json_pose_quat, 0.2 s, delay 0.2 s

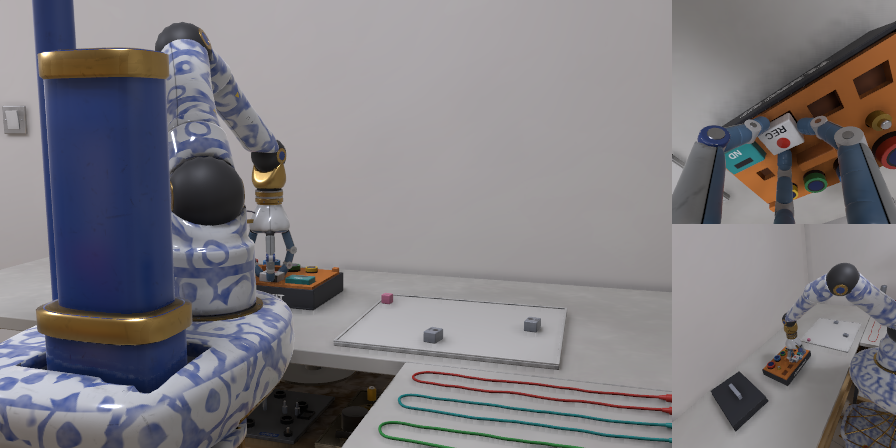R 518 109 68, 0 1 -100, 90 43 0, 39, tips 0 -27 147, 22 13 146, -25 16 147. Base. Camera -862 -522 401, 93 32 -15, 33 -94 -1
{"arm": {"position": [0.518, 0.109, 0.068], "rotation": [0.003, -0.532, -0.847, -0.004], "gripper": 0.039, "thumb": [0.000, -0.027, 0.147], "index": [0.022, 0.013, 0.146], "middle": [-0.025, 0.016, 0.147]}, "base": [0.000, 0.000, 0.000]}

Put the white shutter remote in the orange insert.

{"arm": {"gripper": 0.050, "thumb": [0.000, -0.034, 0.147], "index": [0.029, 0.017, 0.146], "middle": [-0.031, 0.019, 0.147]}}
